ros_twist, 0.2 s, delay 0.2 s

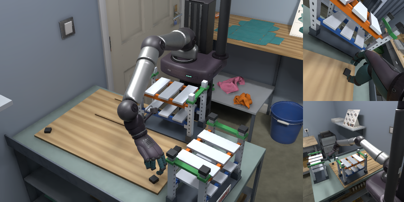R 723 263 79, -1 0 -100, 21 98 0, 39, tips 15 19 124, 24 74 125, 6 74 125, -10 40 66, -21 39 59. Base. Camera 1461 785 969, -68 -49 -55, -57 82 -2

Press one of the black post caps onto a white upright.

twist: {linear: {x: 0.005, y: 0.000, z: -0.003}, angular: {x: 0.00, y: 0.00, z: 0.00}}
gripper: {position: 0.039}
thumb: {thumb_x: 0.000, thumb_y: 0.000, thumb_z: 0.000}
index: {index_x: 0.000, index_y: 0.000, index_z: 0.000}
middle: {middle_x: 0.000, middle_y: 0.000, middle_z: 0.000}
ring: {ring_x: 0.000, ring_y: 0.000, ring_z: 0.000}
little: {little_x: 0.000, little_y: 0.000, little_z: 0.000}
cmd_vel: {linear: {x: 0.000, y: 0.000}, angular: {z: 0.00}}
